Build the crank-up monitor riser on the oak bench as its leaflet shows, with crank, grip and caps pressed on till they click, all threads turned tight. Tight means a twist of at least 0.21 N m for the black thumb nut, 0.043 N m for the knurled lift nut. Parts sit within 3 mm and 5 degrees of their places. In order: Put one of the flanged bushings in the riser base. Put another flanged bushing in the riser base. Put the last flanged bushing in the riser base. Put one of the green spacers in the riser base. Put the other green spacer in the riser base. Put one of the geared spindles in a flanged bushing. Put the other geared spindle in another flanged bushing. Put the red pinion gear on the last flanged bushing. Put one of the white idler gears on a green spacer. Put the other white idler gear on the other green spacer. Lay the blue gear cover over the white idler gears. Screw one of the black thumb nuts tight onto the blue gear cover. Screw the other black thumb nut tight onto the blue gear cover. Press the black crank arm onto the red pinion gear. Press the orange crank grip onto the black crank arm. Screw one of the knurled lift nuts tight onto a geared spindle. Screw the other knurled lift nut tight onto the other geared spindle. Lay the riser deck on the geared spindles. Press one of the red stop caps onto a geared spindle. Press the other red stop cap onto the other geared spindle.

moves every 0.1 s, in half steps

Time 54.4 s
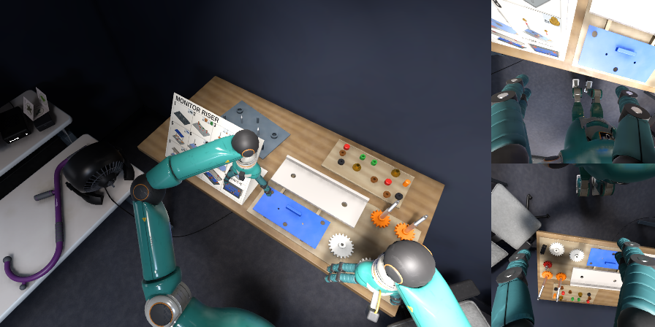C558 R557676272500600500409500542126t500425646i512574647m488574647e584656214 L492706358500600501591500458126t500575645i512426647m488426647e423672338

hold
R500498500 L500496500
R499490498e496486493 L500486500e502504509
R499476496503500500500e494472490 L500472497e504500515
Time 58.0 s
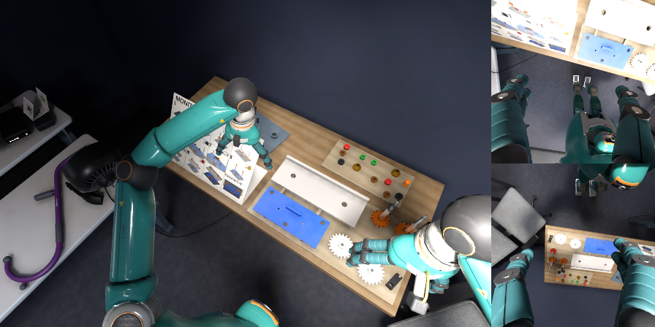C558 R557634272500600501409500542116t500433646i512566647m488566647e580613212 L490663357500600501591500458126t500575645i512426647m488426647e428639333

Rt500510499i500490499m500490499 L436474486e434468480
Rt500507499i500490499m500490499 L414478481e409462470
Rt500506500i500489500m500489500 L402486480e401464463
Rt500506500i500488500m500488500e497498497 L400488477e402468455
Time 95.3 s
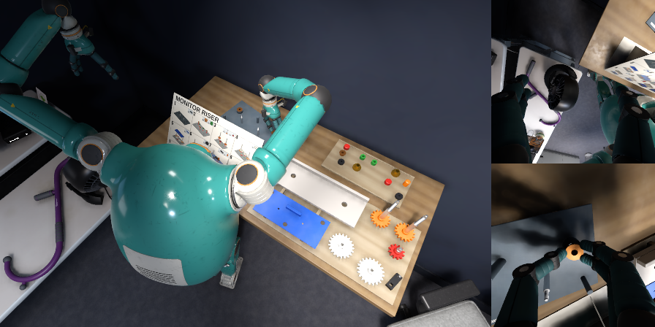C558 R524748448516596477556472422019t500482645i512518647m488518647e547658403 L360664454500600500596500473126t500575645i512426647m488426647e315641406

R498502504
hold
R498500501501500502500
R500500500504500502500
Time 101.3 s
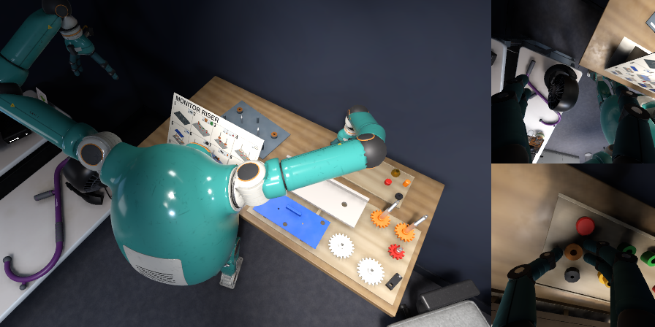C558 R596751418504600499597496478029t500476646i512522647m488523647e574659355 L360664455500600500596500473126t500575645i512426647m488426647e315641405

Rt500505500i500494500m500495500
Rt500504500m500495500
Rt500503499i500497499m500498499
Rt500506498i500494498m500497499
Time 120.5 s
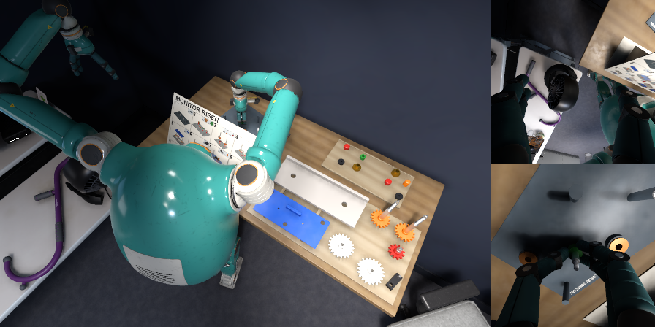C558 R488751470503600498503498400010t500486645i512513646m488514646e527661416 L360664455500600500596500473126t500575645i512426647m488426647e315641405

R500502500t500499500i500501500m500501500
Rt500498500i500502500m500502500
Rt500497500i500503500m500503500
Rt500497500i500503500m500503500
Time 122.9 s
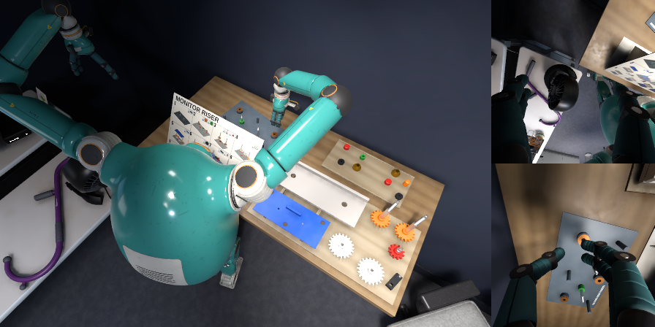C558 R532733450502600500449500414024t500479645i512520646m488520646e557645387 L360664455500600500596500473126t500575645i512426647m488426647e315640405

R597502456500536500500
R598500457500536500500
R598500457499536498500
R598500457499534498500
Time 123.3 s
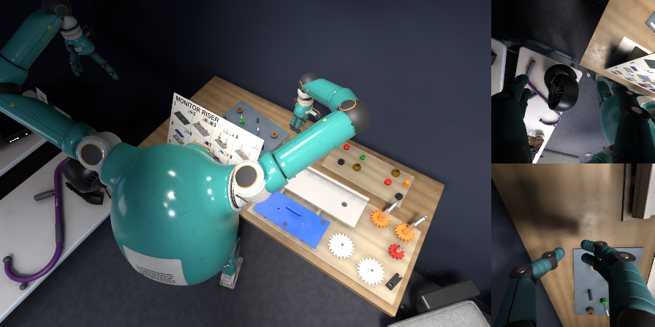C558 R553734440501600499428500431024t500479645i512520646m488520646e565646373 L360664455500600500596500473126t500575645i512426647m488426647e315641405

R598502457500536500500e522502447
R600502456500536500500
R598502457502536499500
R600504456502536499500
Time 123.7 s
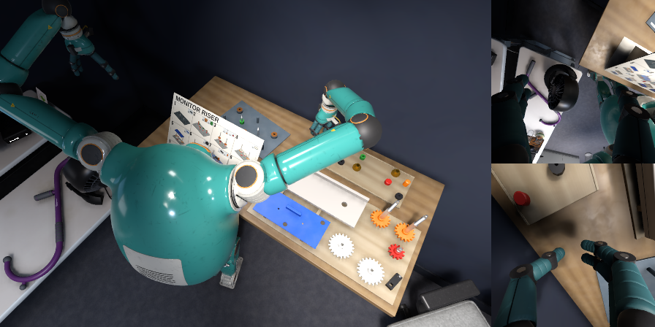C558 R574734431501600500412501452024t500479645i512520646m488520646e570648362 L360664455500600500596500473126t500575645i512426647m488426647e315641406

R598508457500536500500
R598508457500536500500
R598510457500536500500
R598512457500536500500e505510490
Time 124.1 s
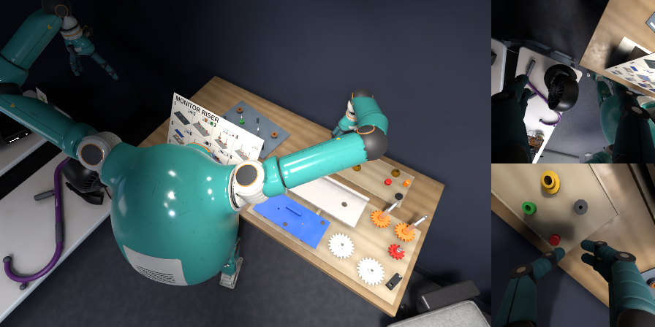C558 R595736421500600500403500477024t500479645i512520646m488520646e572651355 L360664455500600500596500473126t500575645i512426647m488426647e315641406

R595516457499534498500
R583518464499530498500
R570522469500526500500
R547524481502516499500
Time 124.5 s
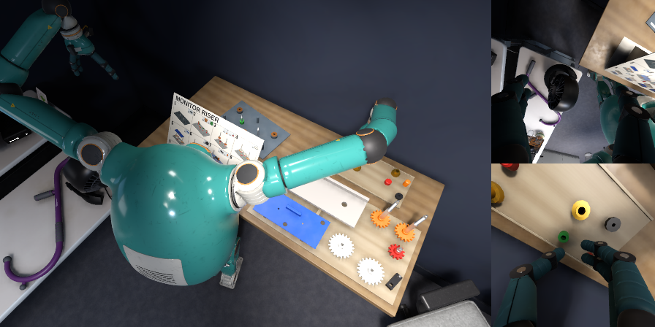C558 R613740413500600500400500500024t500479645i512520646m488520646e573655356 L360664455500600500596500473126t500575645i512426647m488426647e315641406

R526522489502508499500
R510512497500504500500
hold
R498500501499500498500
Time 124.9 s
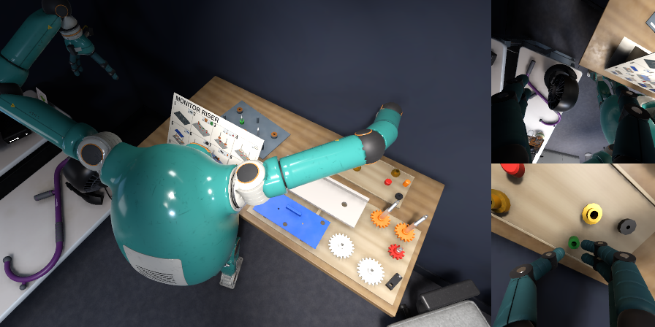C558 R617743412499600500400499504024t500479645i512520646m488520646e573657357 L360664455500600500596500473126t500575645i512426647m488426647e315641406

hold
hold
hold
R500520500
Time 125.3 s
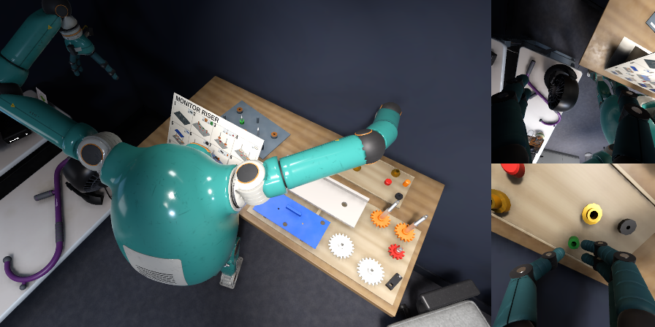C558 R616743412500600500400500504024t500479645i512520646m488520646e573657357 L360664455500600500596500473126t500575645i512426647m488426647e315641406

R500538500
R500540500
R500530500
R500520500
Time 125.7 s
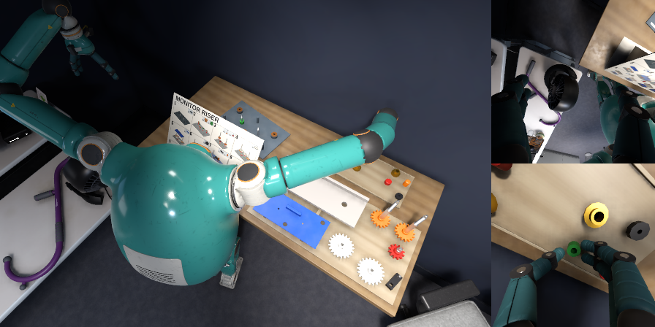C558 R616750412500600500400500504024t500479645i512520646m488520646e574660359 L360664455500600500596500473126t500575645i512426647m488426647e315641406

R500514500
hold
hold
Rt500504500i500497500m500496500
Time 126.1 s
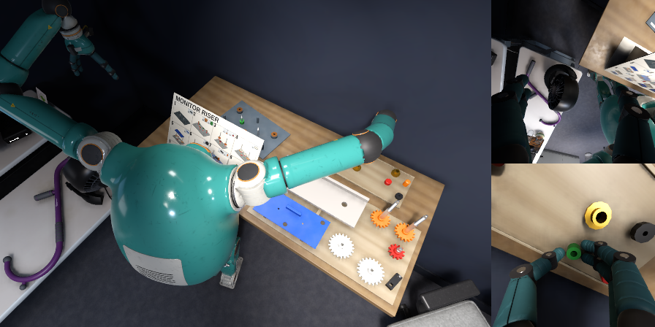C558 R616752412500600500400500504024t500479645i512520646m488520646e574661360 L360664455500600500596500473126t500575645i512426647m488426647e315641406

Rt500505500i500496500
Rm500496500
Rt500505500i500496500m500495500
Rt500504500i500496500
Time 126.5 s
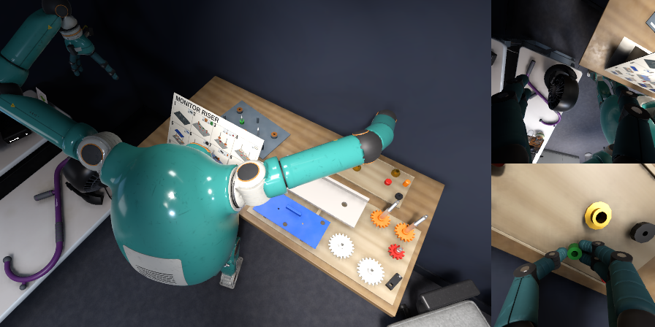C558 R616752412500600500400500504015t500484646i512516646m488516647e574661360 L360664455500600500596500473126t500575645i512426647m488426647e315641406

Rt500501500i500501500m500499500
Rt500504498i500498499m500497499
Rt500508496i500495497m500494497
Rt500511495i500492497m500492497
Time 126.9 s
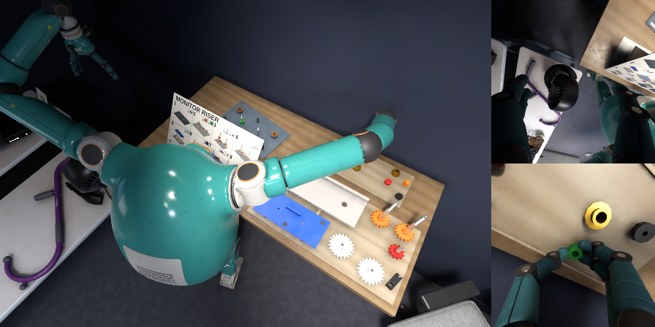C558 R616752412500600500400500504012t500486645i512515646m488515646e574661360 L360664455500600500596500473126t500575645i512426647m488426647e315641406

Rt500508497i500494498m500493497
Rt500505498i500496499m500495498
hold
hold
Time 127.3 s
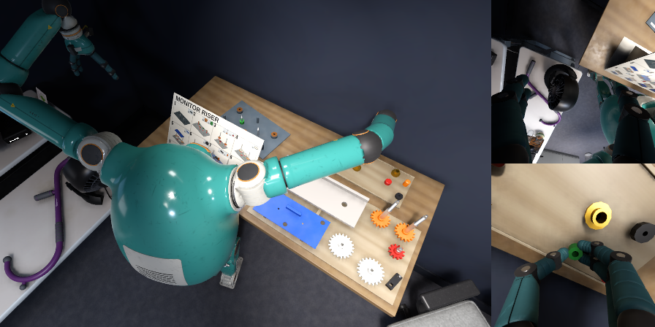C558 R616752412500600500400500504012t500486644i512514645m488515646e574661360 L360664455500600500596500473126t500575645i512426647m488426647e315641406

R500488500
R495474503
R473468509500494500500
R446468519500488500500
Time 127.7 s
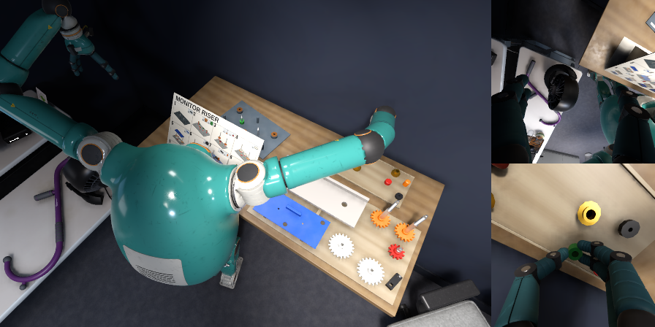C558 R613747413500600500400500501012t500486644i512514645m488515646e574658358 L360664455500600500596500473126t500575645i512426647m488426647e315641406

R421470529500484500500
R407474535501482502500
R401478536501480502500
R398480536498478501500
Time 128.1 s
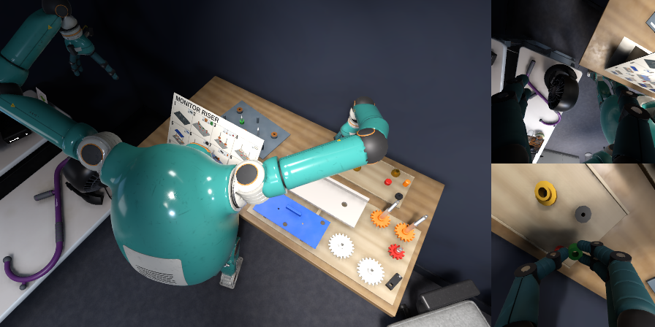C558 R593741421501600500401501487011t500486644i512514645m488515646e573653355 L360664455500600500596500473126t500575645i512426647m488426647e315641406

R396482537498478501500
R396484537501478502500
R400484535501480502500
R399484537498480501500
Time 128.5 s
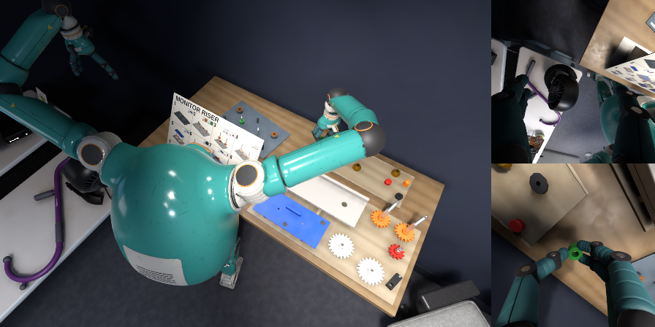C558 R571738429501600500404501472011t500486644i512513645m488515646e571650358 L360664455500600500596500473126t500575645i512426647m488426647e315641406

R399486537498480501500
R398490536501480502500e480486549
R398490536501478502500e477484551
R398488536500478500500e473484556
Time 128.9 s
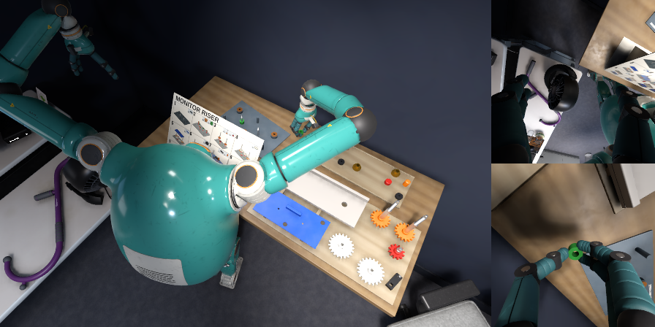C558 R549735437501600500410501457011t500486644i512513645m488515646e567647369 L360664455500600500596500473126t500575645i512426647m488426647e315641405

R398492536498478501500e471490560
R399490537499480503500e466490560
R398492536501480502500
R398494536500480500500
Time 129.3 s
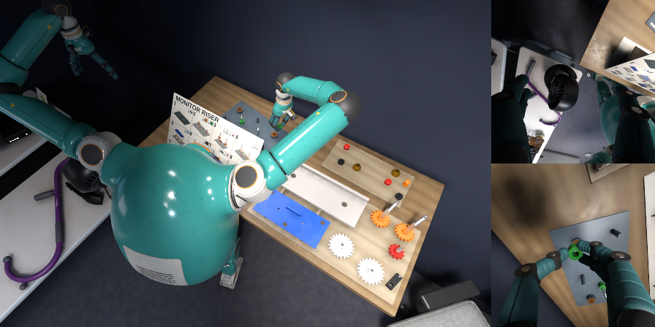C558 R527733445500600500418500443011t500486644i512513645m488514646e560645382 L360664455500600500596500473126t500575645i512426647m488426647e315641405

R400498535500480500500
R406500533501480502500
R420504530501482502500
R439508523500486500500e461500540
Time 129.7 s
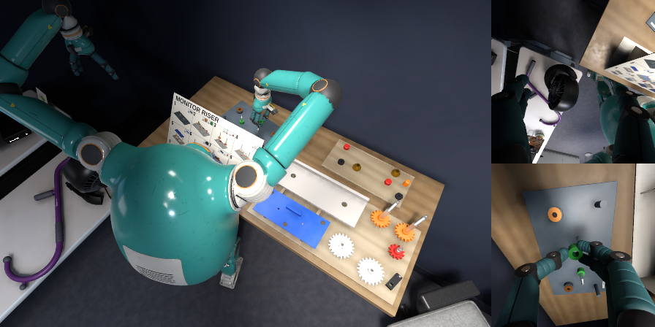C558 R508734452500600500426500433011t500486644i512513645m488514646e550645395 L360664455500600500596500473126t500575645i512426647m488426647e315641405

R463510513500492500500
R483508506
hold
R500502500t500505499i500499500m500494498
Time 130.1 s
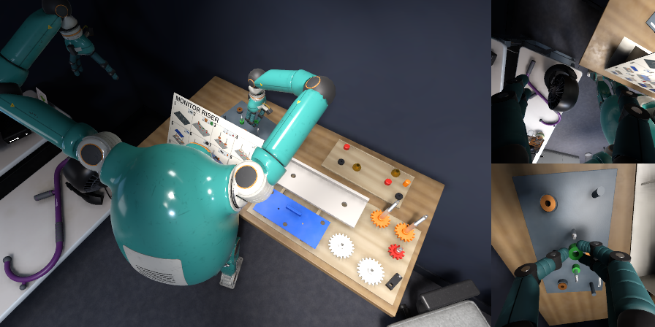C558 R505735453501600500428500431011t500486644i512513645m488514646e546646399 L360664455500600500596500473126t500575645i512426647m488426647e315641405

hold
hold
hold
Ri500497499
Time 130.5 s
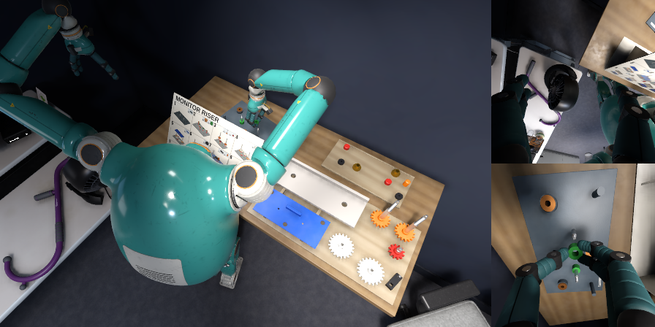C558 R505735453500600500428500431011t500486645i512514646m488514646e546646399 L360664455500600500596500473126t500575645i512426647m488426647e315641405

hold
hold
R507506496496500500500i500495498
R513510490491500501500t500506497
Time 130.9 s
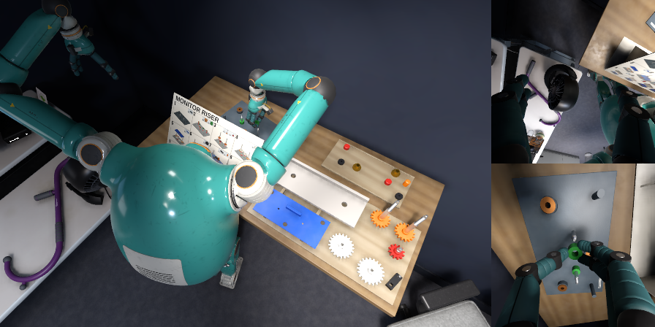C558 R506736452500600498428499431011t500486645i512514646m488514646e546646399 L360664455500600500596500473126t500575645i512426647m488426647e315641405

R513512490491500501500
R508514493t500507497i500496499
R502516496
R500516500
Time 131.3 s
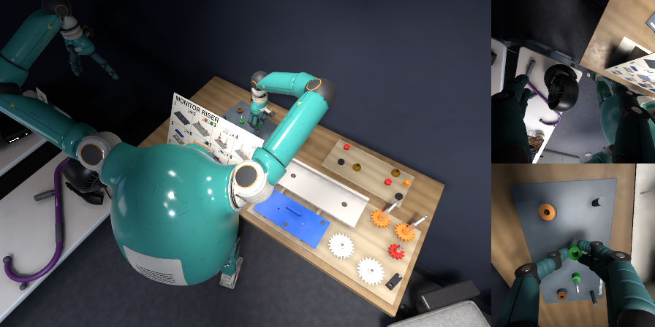C558 R507739451500600495428496431011t500486645i512514646m488514646e547648399 L360664455500600500596500473126t500575645i512426647m488426647e315641405

R500518500
R500518500
R500514500
R500508500
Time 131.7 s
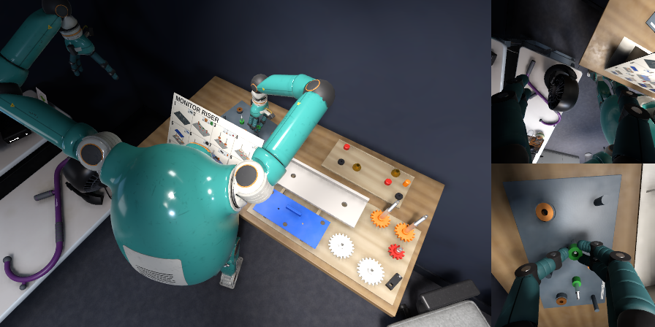C558 R507742451500600495428496431011t500486645i512514646m488514646e547650400 L360664455500600500596500473126t500575645i512426647m488426647e315641405

R500506500
R500506500
R500506500t500505498i500497499
hold
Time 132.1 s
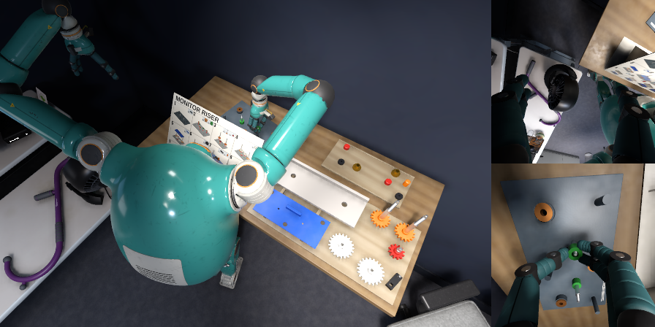C558 R507744451500600495428496431011t500486645i512514646m488514646e547651400 L360664455500600500596500473126t500575645i512426647m488426647e315641405

hold
R501516502t500507497i500495498m500493497
R501530502t500513494i500491496m500488495
R501536502t500517492i500488495m500485494
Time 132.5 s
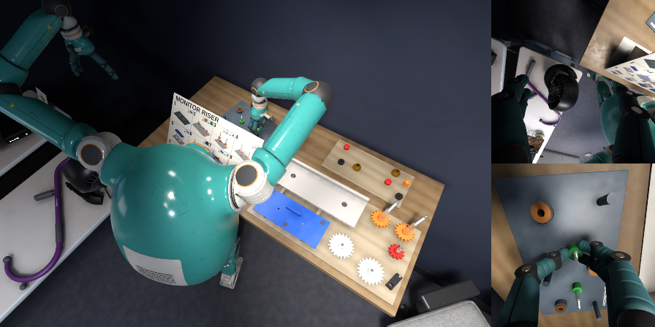C558 R507748451500600495428496431010t500486644i512513645m488514646e547653401 L360664454500600500596500473126t500575645i512426647m488426647e315641405

R501530502i500487495
R500522500t500519491i500485494m500483493
R500512500t500515493i500488495m500486494
Rt500505498i500496499m500495499
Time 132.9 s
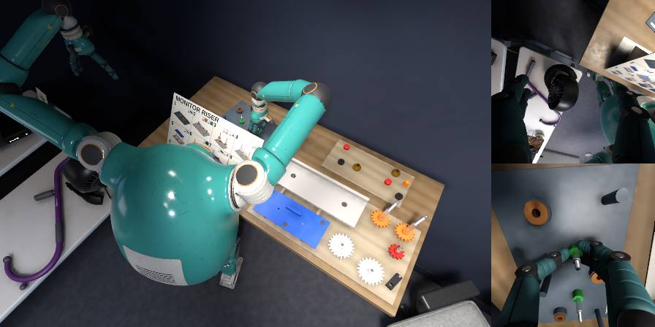C558 R507752451500600495428496431010t500487644i512513645m488514646e546655402 L360664455500600500596500473126t500575645i512426647m488426647e315641405

Rt500499500i500501500m500501500
Rt500498500i500502500m500502500
Rt500497500i500503500m500503500
hold
hold
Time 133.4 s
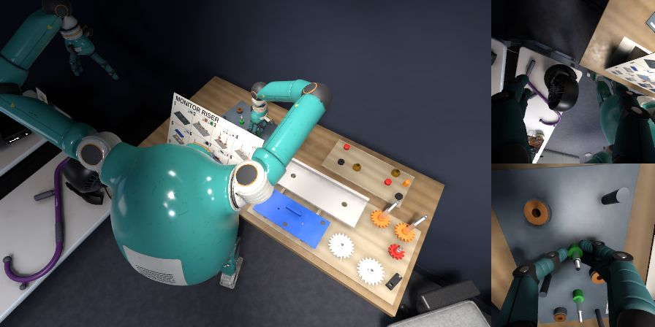C558 R507752451500600495428496431016t500484645i512516646m488517646e546655402 L360664455500600500596500473126t500575645i512426647m488426647e315641405

hold
hold
hold
R500478500
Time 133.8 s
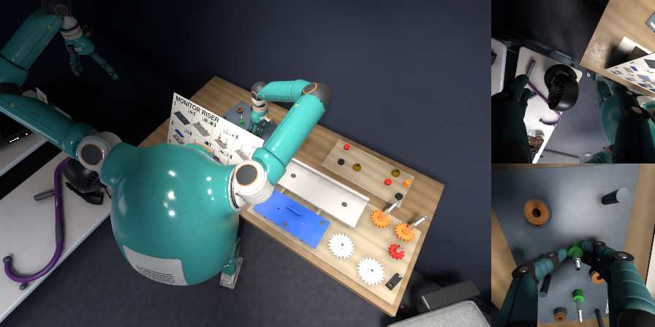C558 R507752451500600495428497431018t500483645i512517646m488518646e546655402 L360664455500600500596500473126t500575645i512426647m488426647e315641405

R502452499t500501500m500499500
R510432489t500499500m500499500
R523428477t500498500i500501500m500501500
R544440457502502499500t500497501e540456439
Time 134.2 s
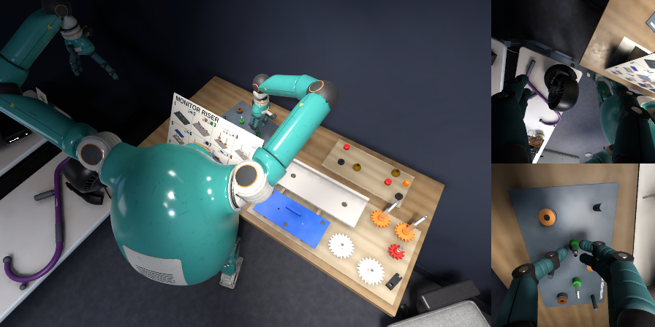C558 R510739448500600495428497431018t500482645i512517646m488517646e550648397 L360664455500600500596500473126t500575645i512426647m488426647e315641405

R562456437i500502501e550464423
R572466426500502500500
R574470425500502500500
R574474425
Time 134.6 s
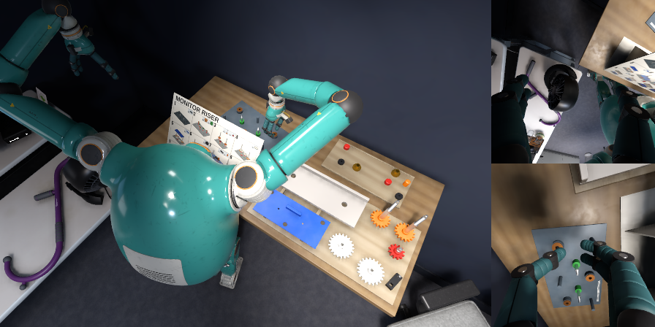C558 R524730434500600497426498432022t500480645i512519647m488519646e561643378 L360664455500600500596500473126t500575645i512426647m488426647e315641405

R574474425500502500500
R574474425
R574474425499502498500
R575476427499502498500
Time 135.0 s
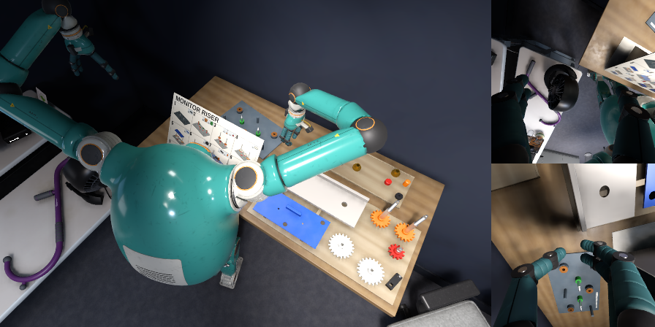C558 R540725417500600497425498433022t500480645i512519647m488519646e570644354 L360664455500600500596500473126t500575645i512426647m488426647e315641405

R577476426500502500500
R574476425502502499500
R574476425501502497500
R577478426499502498500
